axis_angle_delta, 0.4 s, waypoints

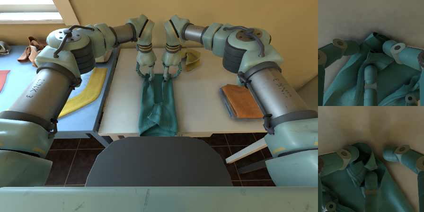R 635 -60 818, 0 0 -100, -86 -51 -1, 36, tips 0 -26 147, 22 13 146, -22 13 146. L 634 59 819, 0 0 -100, 87 -49 0, 35, tips 0 26 147, 22 -13 147, -21 -13 146. Base. Head 0 54. Camera 99 0 1286, 58 0 -82, 0 -100 0

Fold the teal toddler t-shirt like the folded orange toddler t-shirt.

right position: 0.0 0.0 -0.1; rotation: -1.00 0.02 0.06 0.1; gripper: 1.4; thumb: 0.0 0.8 -0.3; index: -1.0 -0.6 -0.4; middle: 1.0 -0.6 -0.4
left position: 0.0 0.0 -0.2; rotation: 0.98 0.19 -0.02 0.1; gripper: 1.4; thumb: 0.0 -0.8 -0.3; index: -1.1 0.6 -0.4; middle: 0.9 0.5 -0.3
head: 0.1 0.0
